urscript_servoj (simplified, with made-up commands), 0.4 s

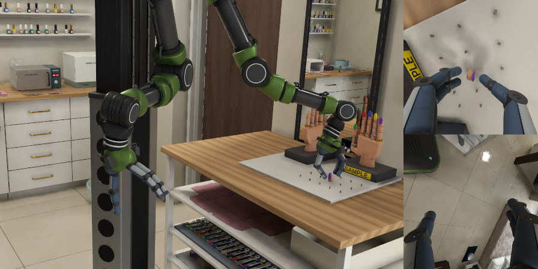R joints 86 -36 125 -10 -90 -86, 142 -372 142, 50 0 -87, 87 0 50, 126, tips 0 -75 146, 12 74 147, -12 74 147. L joints 20 20 55 9 -102 19, 521 371 42, 16 13 -98, -76 -62 -20, 32, tips 0 24 145, 12 -25 146, -12 -25 146. Torso joints 816. Base. Camera 708 -1375 637, -36 89 -27, 92 38 4
right: servoj([1.5076, -0.6283, 2.1867, -0.1717, -1.5697, -1.5057])
right: rq_move(0)
right: set_thumb([0.000, -0.075, 0.146])
right: set_index([0.012, 0.074, 0.147])
right: set_middle([-0.012, 0.074, 0.147])
left: servoj([0.3423, 0.3538, 0.9605, 0.1592, -1.7785, 0.3394])
left: rq_move(190)
left: set_thumb([0.000, 0.024, 0.145])
left: set_index([0.012, -0.025, 0.146])
left: set_middle([-0.012, -0.025, 0.146])
set_torso([0.816])
set_base([0.000, 0.000, 0.0000])

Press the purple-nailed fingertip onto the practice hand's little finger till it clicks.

right: servoj([1.5085, -0.6285, 2.1867, -0.1717, -1.5692, -1.5067])
left: servoj([0.3429, 0.3688, 0.9001, 0.1577, -1.7341, 0.3319])
left: rq_move(215)
left: set_thumb([0.000, 0.018, 0.145])
left: set_index([0.012, -0.018, 0.146])
left: set_middle([-0.012, -0.018, 0.146])
set_base([0.000, 0.000, -0.0001])
